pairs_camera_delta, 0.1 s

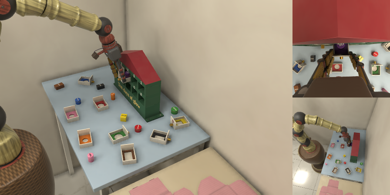R -130 -109 1348, 21 71 67, 51 51 -69, 55. Base. Camera 881, 1 -81 -59

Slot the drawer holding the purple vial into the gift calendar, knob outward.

position x=+9 y=-2 z=+6 rotation rx=+0.3 ry=+0.3 rz=-0.4 grip=-3 | base forward=+0 left=+0 turn_left=+0.0
